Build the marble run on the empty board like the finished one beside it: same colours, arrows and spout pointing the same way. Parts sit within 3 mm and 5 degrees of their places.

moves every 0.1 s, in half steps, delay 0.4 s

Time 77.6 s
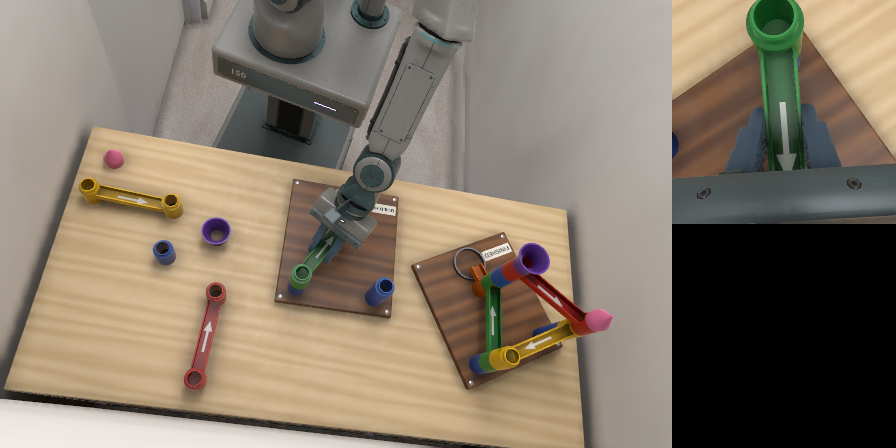C566 R533734331470586459418499558025e560610404

R498502500500500500518
hold
hold
R500500500
hold
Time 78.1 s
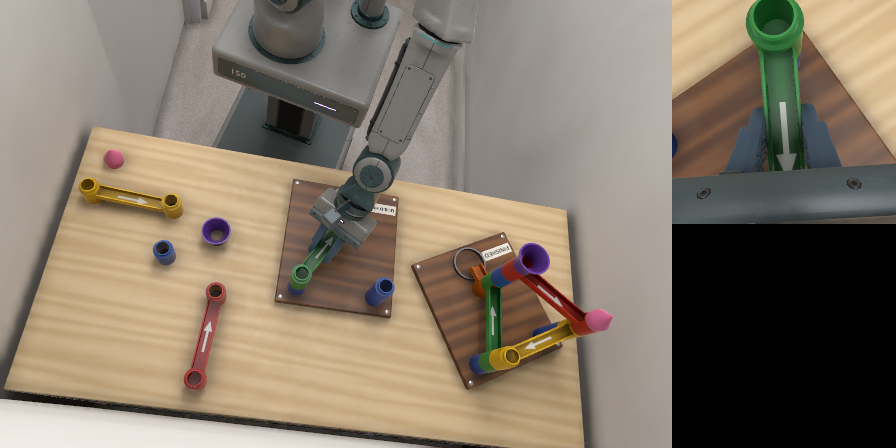C566 R533734331470586459418499558025e561610404

hold
R498474500
R490448501498502500500
R459432510498512500500
R429438520500522500500
R404462524502530500500
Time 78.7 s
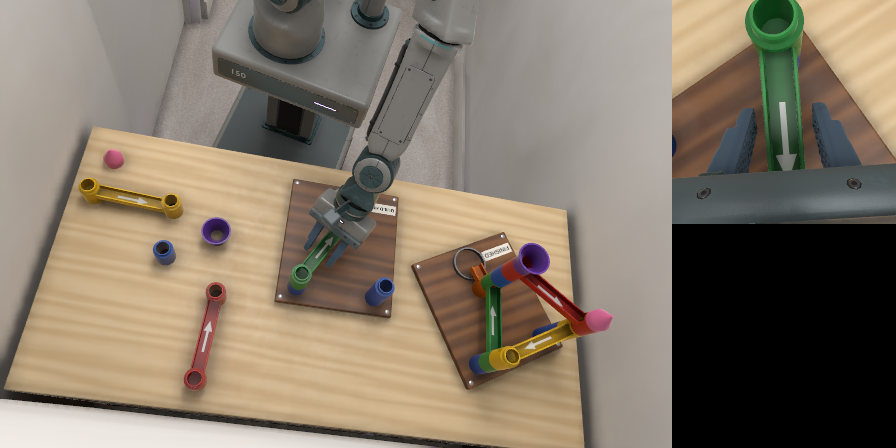C566 R533735331470586459418499558043e561611404

R392488528502534500500
R388506531502536500500
R388512531500536498500e460498470
R388516531500536498500e458502465
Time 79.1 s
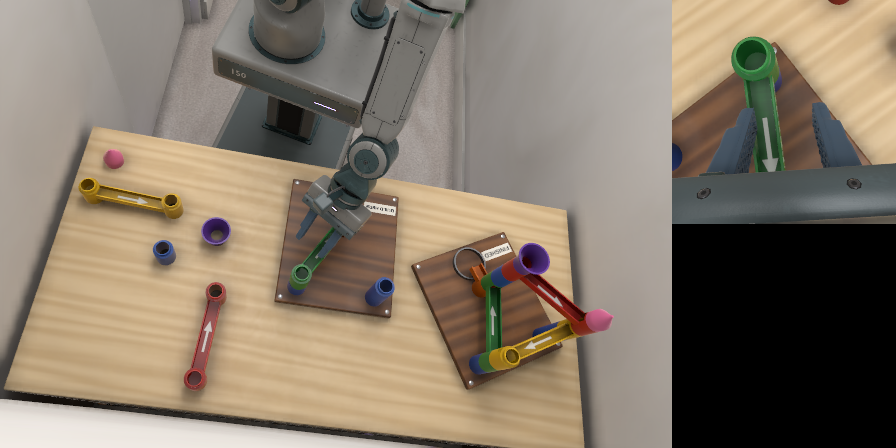C566 R525723333467586461423500564043e551601409

R388516531500536500500e460508464
R390516534500536500500e462512464
R390514534500536500500e452510463
R390514532500536500500e442510462
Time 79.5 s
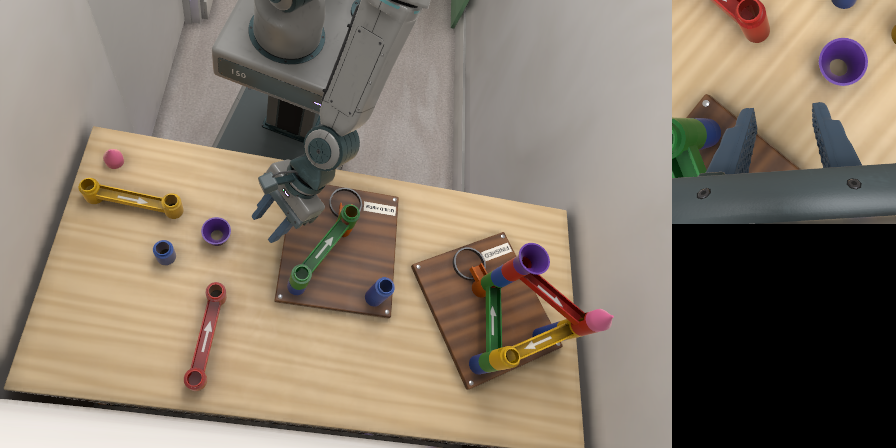C566 R502722340459587471442500581043e542599405

R392514532500536500500e438512462
R392514534500536500500e436514464
R392514534500536500500e426514468
R394514532500536500500e420514471
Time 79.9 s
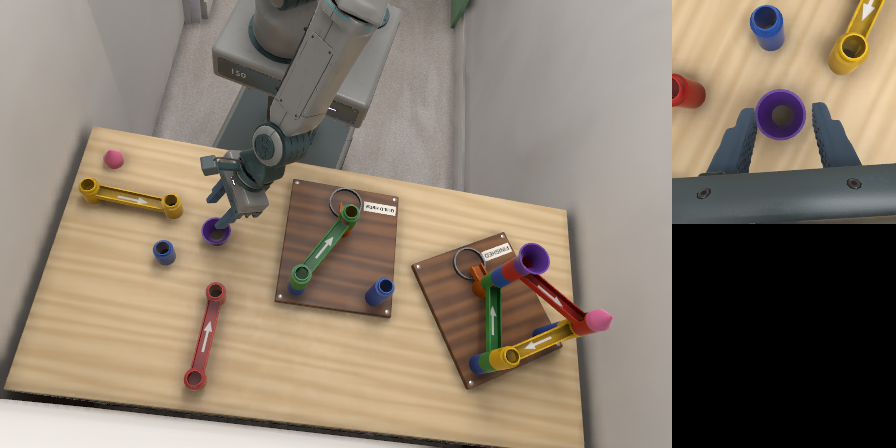C566 R479726347454587482465500594043e533601398

R398514530500534498500e423516475
R418512525500528498500e435514484
R441508519500520500500e446510493
R469504510
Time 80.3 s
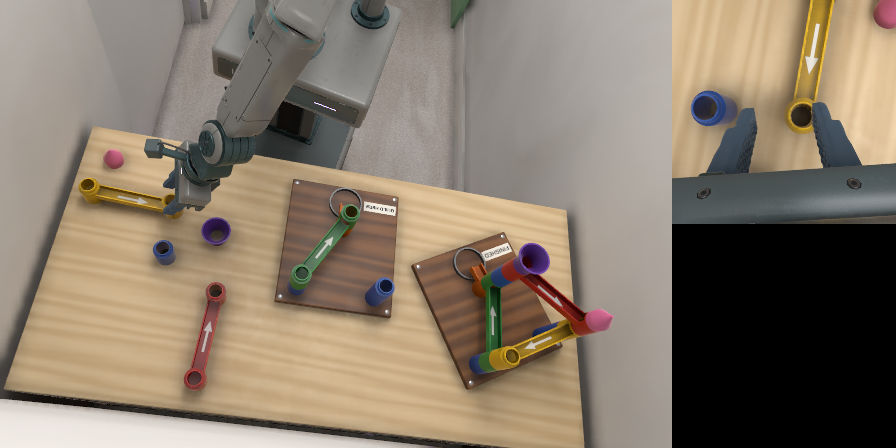C566 R456729353451587495490500600043e519603390

hold
R500498500500500500500
hold
hold
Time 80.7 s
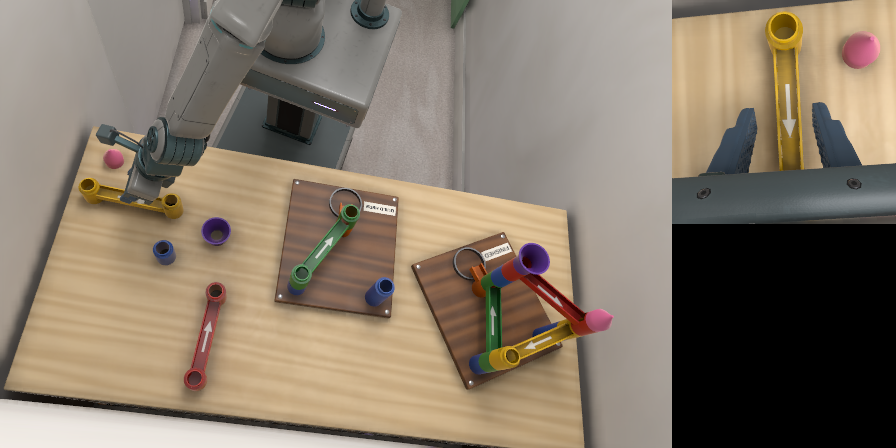C566 R439731359452587505511500599043e505606387

R500522500
R500544500
R498564498
R500570498
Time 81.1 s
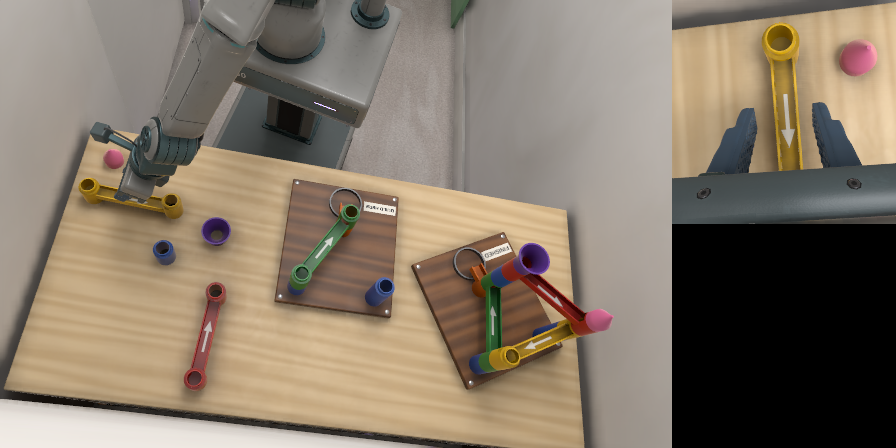C566 R438731359452587506512500599043e503606387

R500562498
R500546498
R500524500
hold
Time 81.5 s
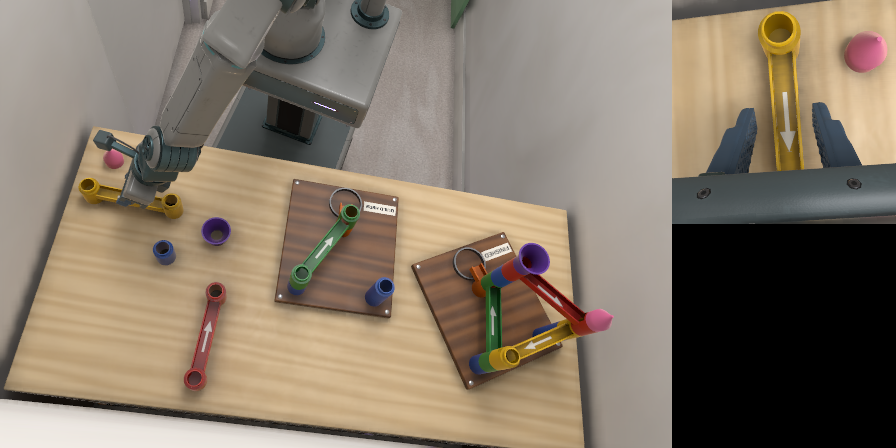C566 R437739359452587506512500599043e504612381

hold
hold
R500500500500500500477
hold
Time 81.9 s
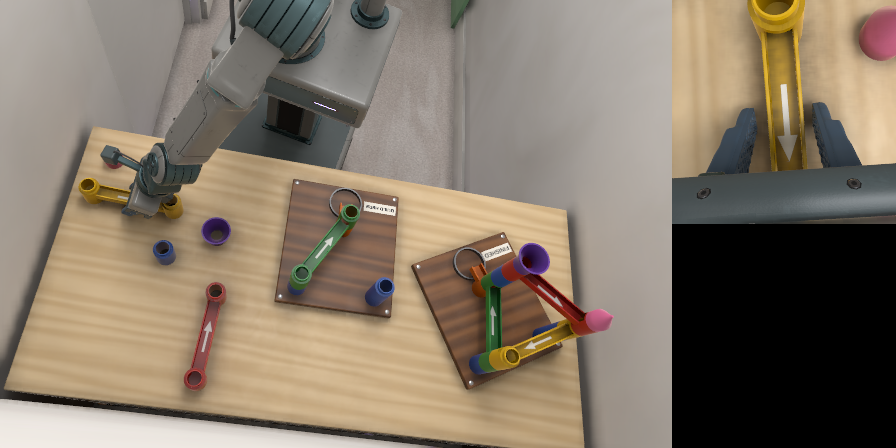C566 R437749359452587506512500599043e506621373

hold
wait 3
R500500500500500500492
hold
hold
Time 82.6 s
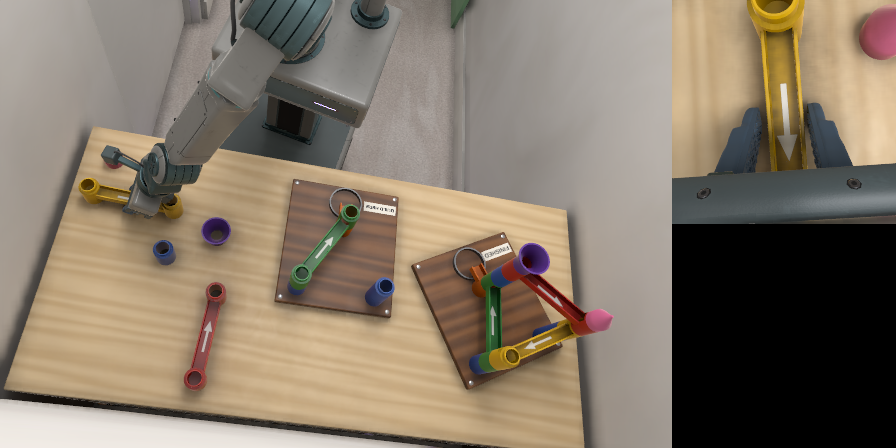C566 R437749359452587506512500599025e506621373

R506478496500494500490
R512456493500488500500
R523450485500476500500
R529460480500466500500
R533472476500462500500
R535480476500462500500
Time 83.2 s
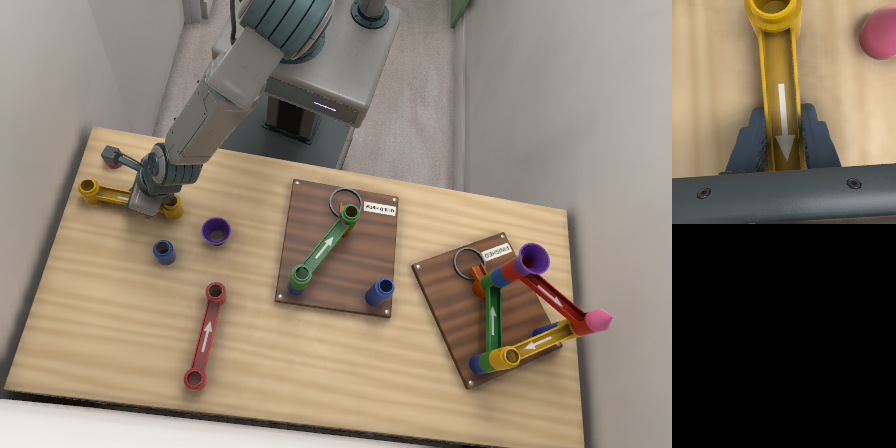C566 R438748359452587505510500599025e506620374

R536484474500462500500
R536486474500462500500
R536484474500462500500
R537484476500462500500
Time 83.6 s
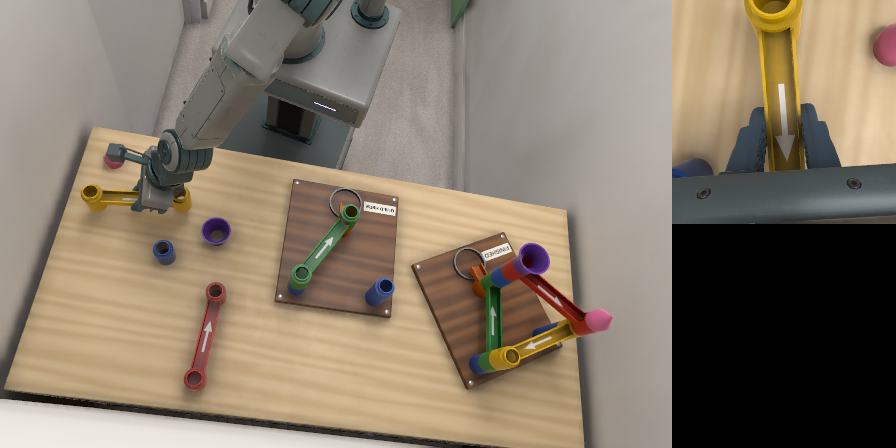C566 R443739355452587495489500599025e512612380

R537486476500462500500
R537486476500462500500
R535486476500462500500
R535484476498462500500
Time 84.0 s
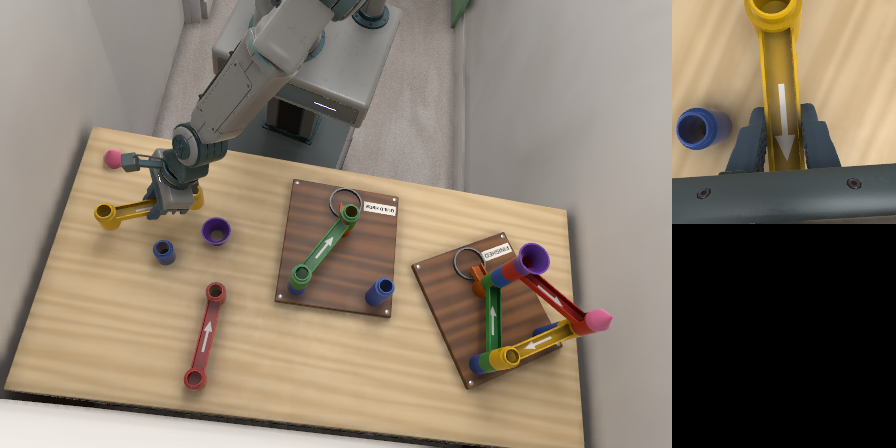C566 R451736349455588482462500593025e520611382

R537484476498462500500
R539484476500462500500
R537484478500462500500
R537486478500462500500
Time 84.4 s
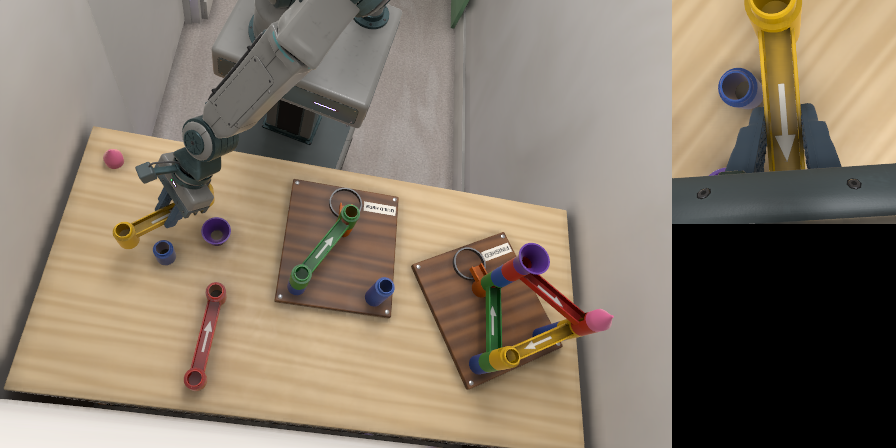C566 R459733344462588471438499579025e527610385

R539486478500462500500
R539484478500462500500
R539484482500462498500
R539484484500460498500
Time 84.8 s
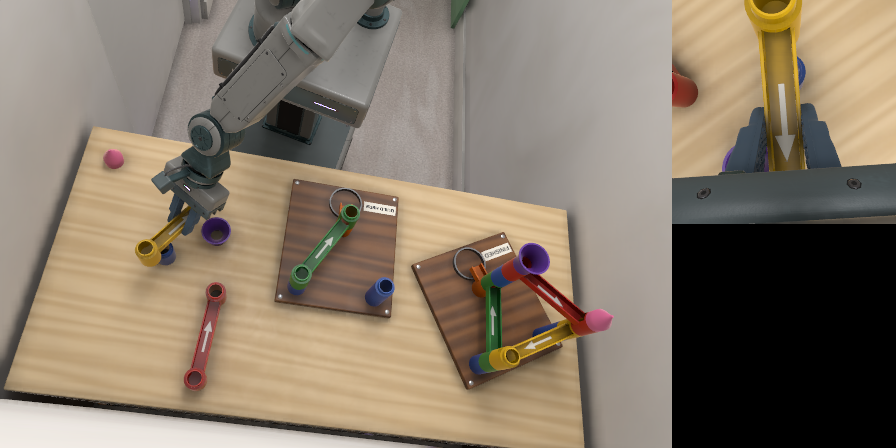C566 R466730339471587461419499559025e531608387

R539484486500462500500
R541484486500462500500
R543486489500462500500
R541484490500462500500
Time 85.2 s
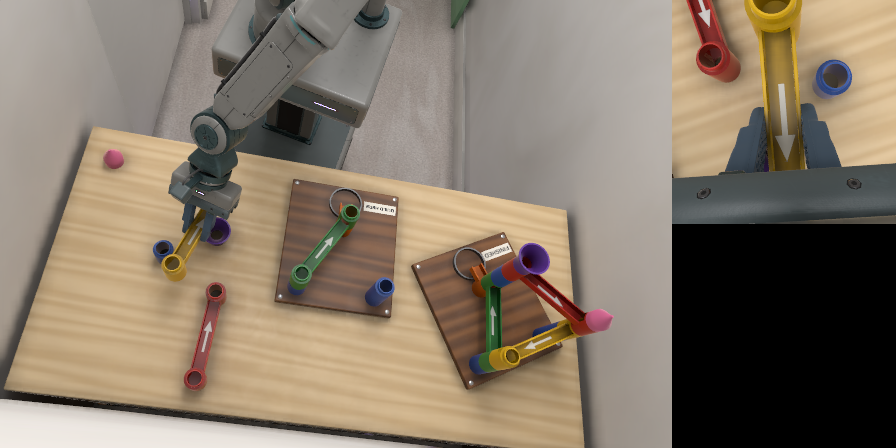C566 R475727335483588455406499534025e531606390

R543484493500462500500
R542484495500462500500e499492510
R542484497500462500500e501494510
R542484499500460498500
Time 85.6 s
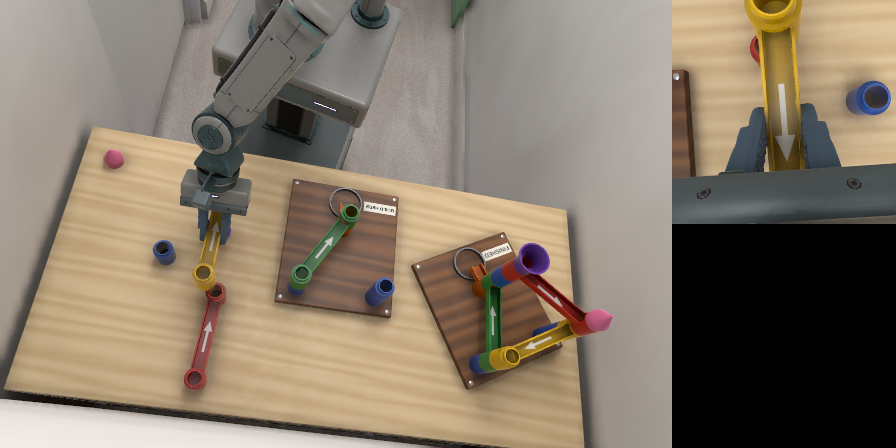C566 R483724332496588452400499507025e529603393

R544484501500460498500
R542484501498462500500
R544484503498462500500
R544486503500462500500
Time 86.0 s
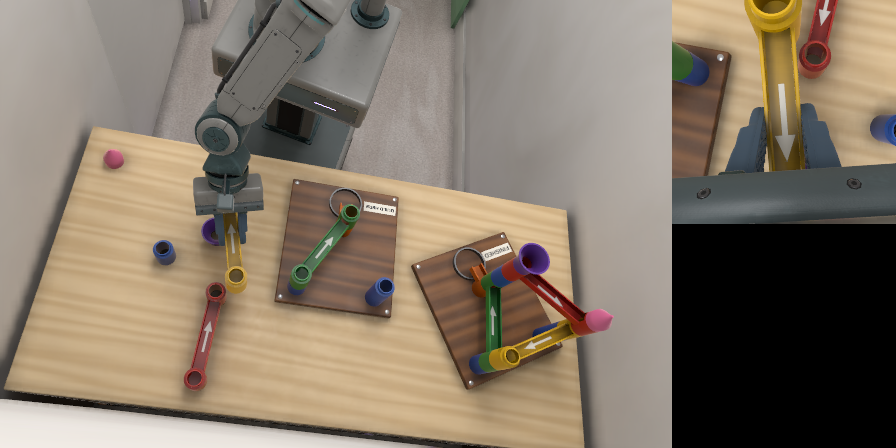C566 R492721331509588453402499479025e529601396

R544486503500462500500
R542484502500462500500
R542484504500462500500e508500504
R542484502500462500500
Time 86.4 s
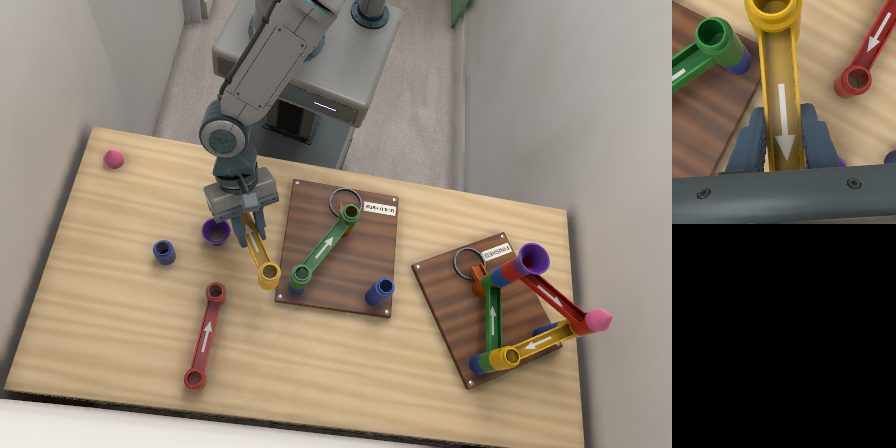C566 R501717331522588457412499453025e528599398

R542484502500462500500
R542484504500462498500
R542484504500460498500
R542486504500462500500
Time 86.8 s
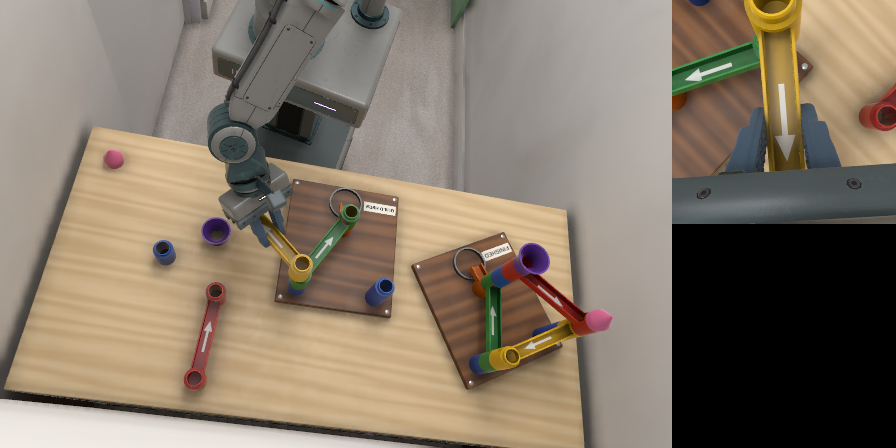C566 R510714331533588465428499430025e528598399

R540486504500462500500
R540486504500462500500
R540494504500462500500
R538506502500464500500
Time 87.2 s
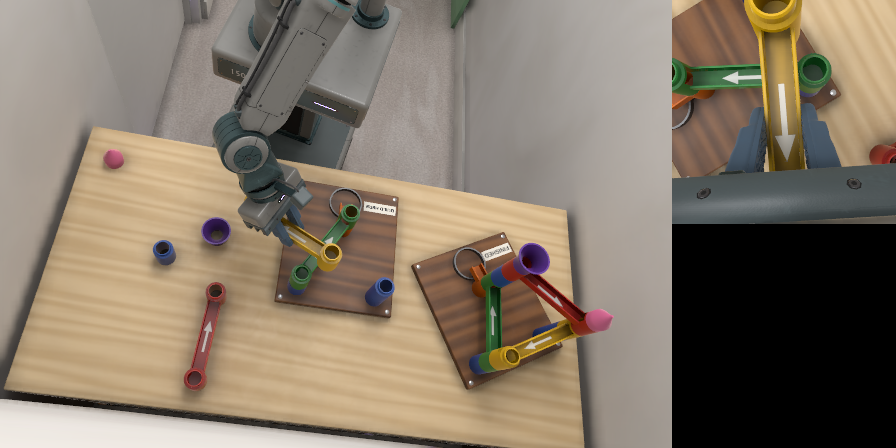C566 R519711332541588476451499413025e529598400

R528522502500472500500
R516532501500484500500e514522475
R508522500
R504508502500498500500
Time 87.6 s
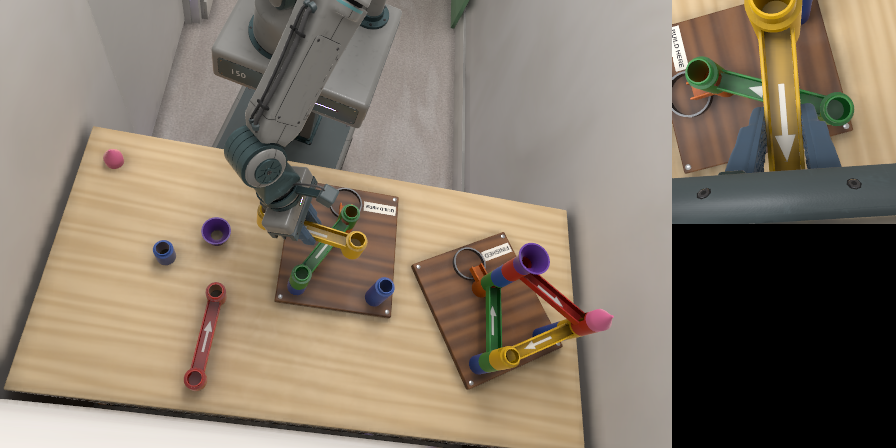C566 R528709333546588488476499403025e531599399

R500500502
hold
R502500496
R515500481
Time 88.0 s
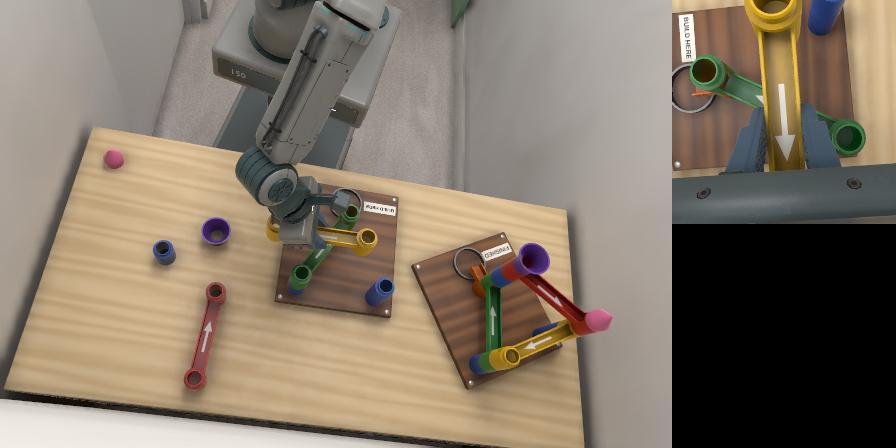C566 R532714333547588495490499401025e533603395

R530500462
R541504448
R541506446
R537508452
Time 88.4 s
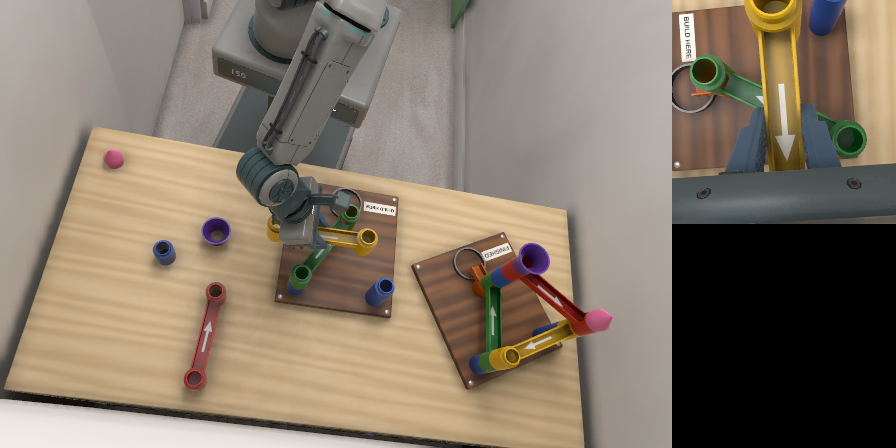C566 R532714333547588495490499400025e533603395

R533510458
R522516469
R513522481
R506522492
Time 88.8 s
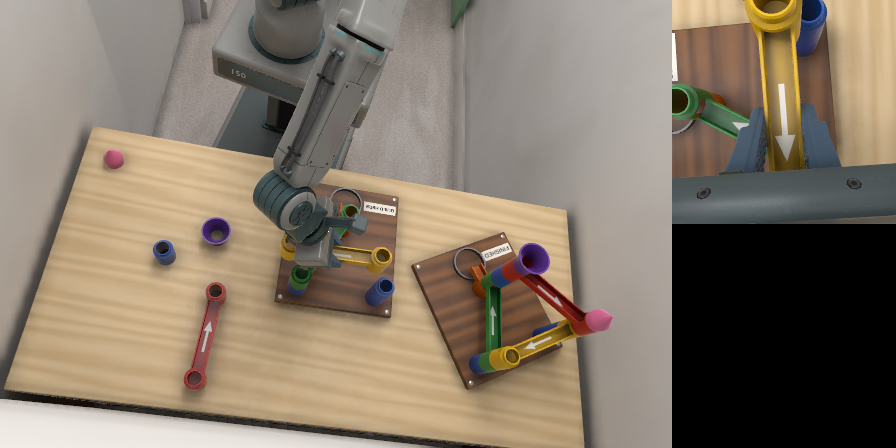C566 R540715324547588495491500400025e536607391

R502520498
R500514500e506510492
R498512500
R500512502
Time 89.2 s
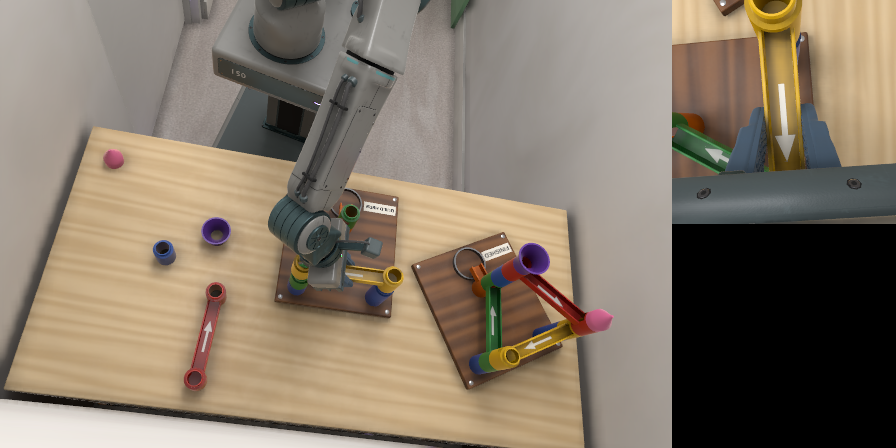C566 R545718317547588495491500400025e539612386

R500510502
R500506500
hold
hold
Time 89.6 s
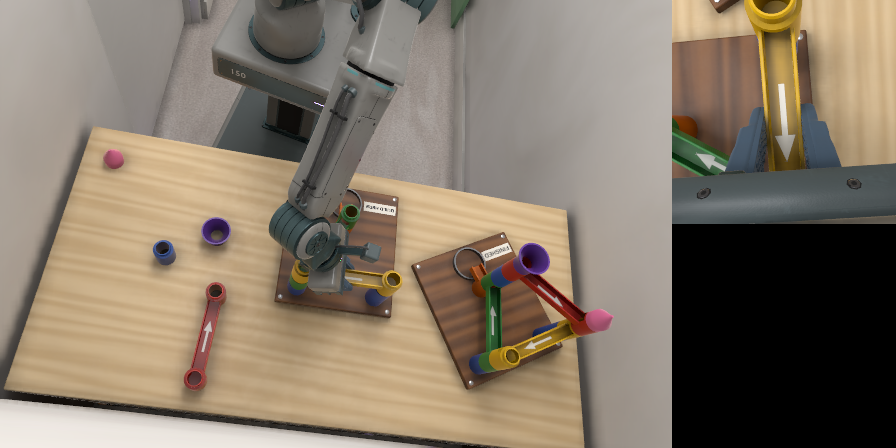C566 R545722316547588495490499400025e540614385

R500504500500498500518
hold
hold
hold
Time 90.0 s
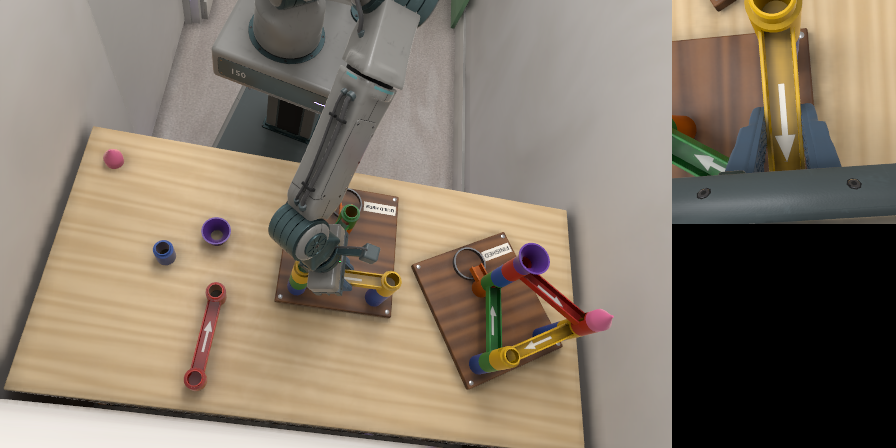C566 R545723317547588495491500400025e539615384

hold
hold
R498472500500500500513
R496442500500502500500
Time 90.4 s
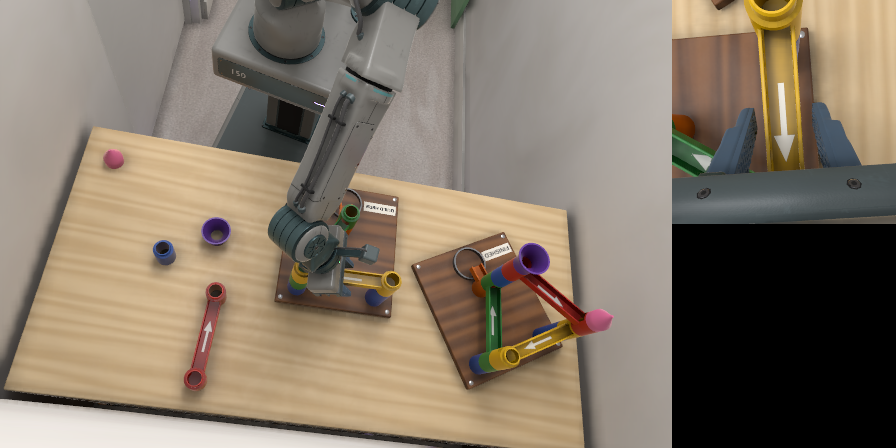C566 R545724317548588496491500400043e539615384

R484416503500510500500
R470412504500518500500
R452434505500526500500e486460539
R437468508500534500500e486472527
R431498508500538500500e485482517
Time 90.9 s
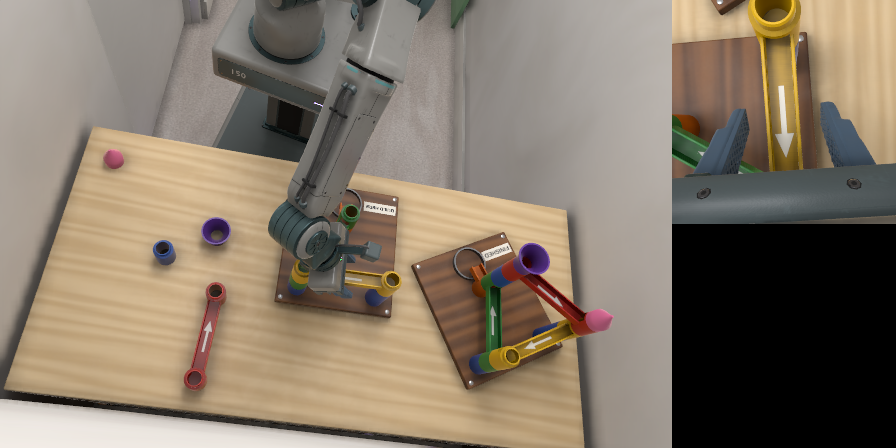C566 R545718316547588495491499400056e539612386

R429510508500540500500
R429516508500540500500
R432518506500540500500
R429518508500540500500
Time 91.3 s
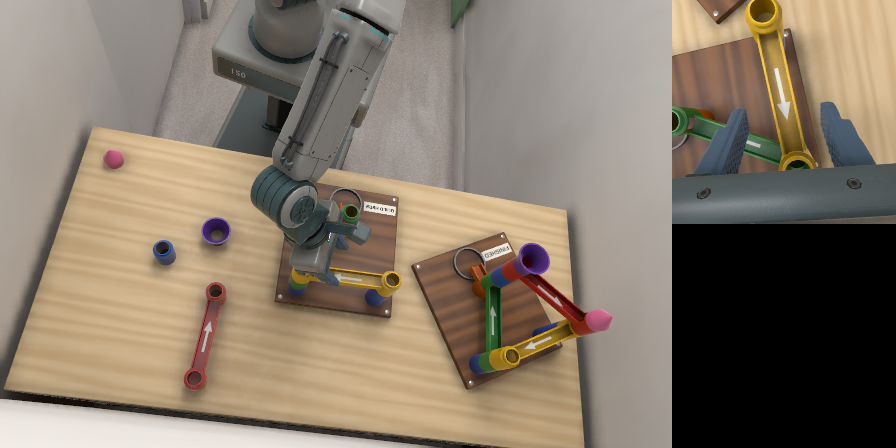C566 R536705318546588487473499404056e536604394

R427518508500538500500
R427518508500538502500
R427520508500540502500e492502494
R429518510500540500500e494504492
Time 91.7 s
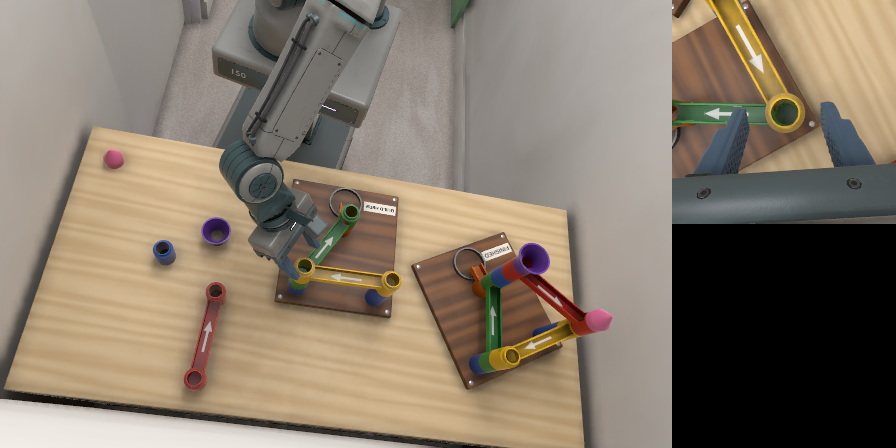C566 R521707319540588474447499415056e532602396

R429518510500538500500
R427518510500538500500
R429518512500540500500
R429518512500540500500
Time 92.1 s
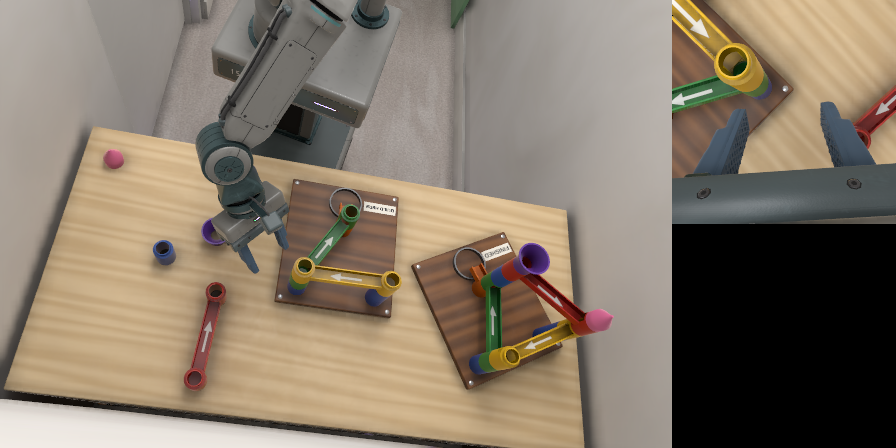C566 R506711321531588464425499434056e529601395

R429520512502540500500
R427520512502540502500e493514482
R427518512500540502500e495516480
R427518512500538500500
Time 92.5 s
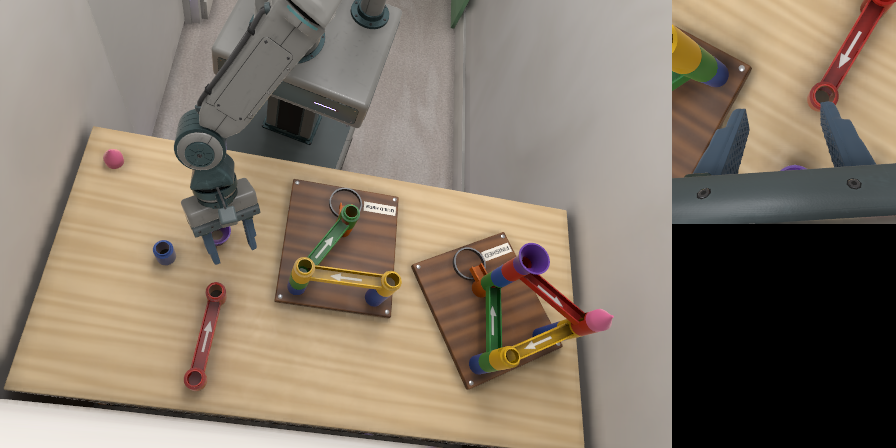C566 R491715323520588456410499457056e526602393

R427522514500538500500
R429530512500538500500
R433538512500538500500
R449544509500528500500e492538463
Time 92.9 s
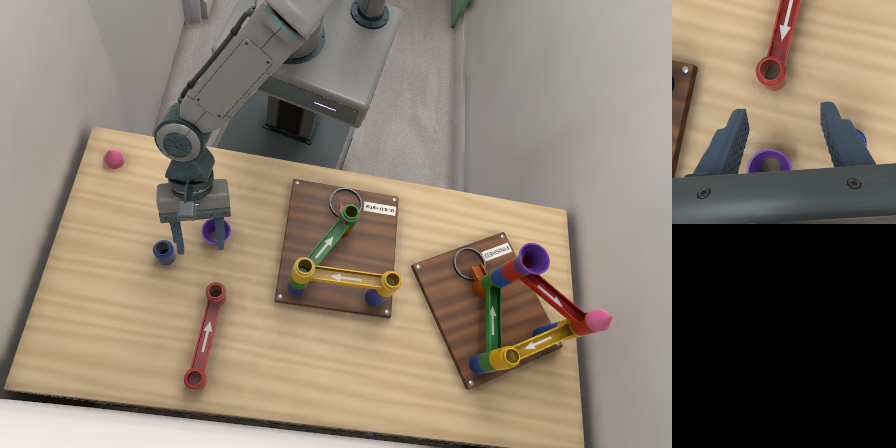C566 R476719326506588453401499485056e524605389

R470544506500516502500
R488528503
R496510500500502500500
R500500500
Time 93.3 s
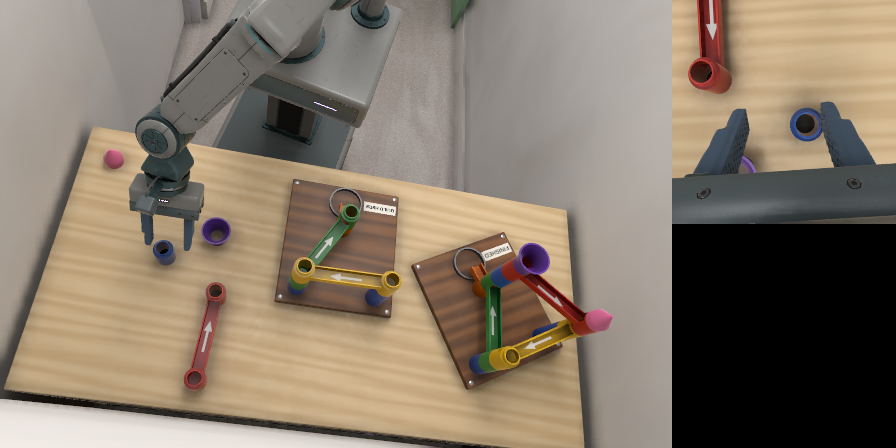C566 R461725329494588453401499512056e520610383

hold
hold
hold
R500522502
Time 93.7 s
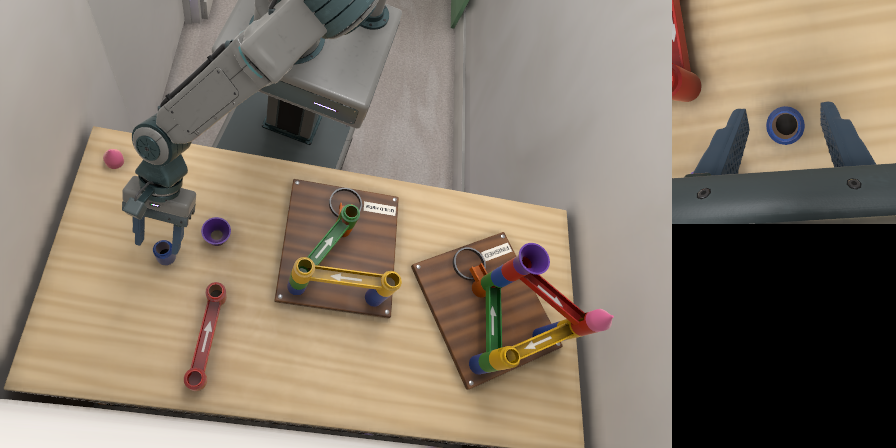C566 R457731330490588453402499519056e519615379

R502544502502500500500
R500564500
R500570498
R500562500e502558462
